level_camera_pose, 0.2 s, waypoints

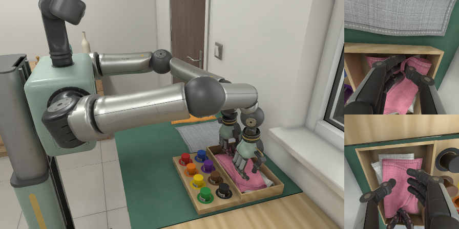R 272 649 781, 7 100 3, -96 8 -27, 24, tips 0 -22 145, 23 20 147, 0 20 147, -23 20 147. L 244 687 966, 12 99 3, 96 -12 27, 0, tips 0 9 147, 23 -1 147, 0 -9 149, -23 -1 147. Base. Camera 721, -1 46 89, 100 2 0
R568662445507600503404508473024t500500500i500500500m500500500r500500500 L561672491512599503596488527000t500500500i500500500m500500500r500500500 B500500500

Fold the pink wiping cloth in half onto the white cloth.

Ri500501500 Lt500481490i500509496m500514494r500509496 B500501500
